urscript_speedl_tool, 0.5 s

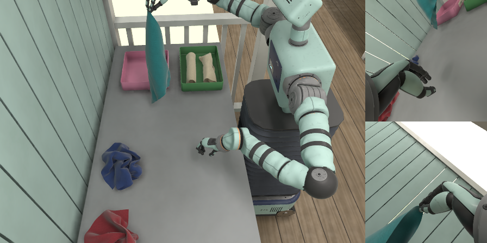R -133 558 1032, -64 72 -26, -67 -69 -28, 0, tips 10 32 106, 16 39 104, 3 40 105. L 79 964 651, -8 100 3, 91 9 -40, 18, tips 13 -24 104, 18 -54 105, 4 -55 105. Base. Camera 1067, -1 76 65, 100 2 0

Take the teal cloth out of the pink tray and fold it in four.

speedl(in_tool([0.119, -0.021, 0.043, 0.06, 0.08, -0.09]), a=5) # right
rq_move(255) # right
set_thumb([0.000, 0.000, 0.000]) # right
set_index([0.000, 0.000, 0.000]) # right
set_middle([0.000, 0.000, 0.000]) # right
speedl(in_tool([-0.001, 0.000, 0.000, 0.00, 0.00, 0.00]), a=5) # left
rq_move(198) # left
set_thumb([0.000, 0.000, 0.000]) # left
set_index([0.000, 0.000, 0.000]) # left
set_middle([0.000, 0.000, 0.000]) # left
set_base([0.000, 0.000, 0.000])
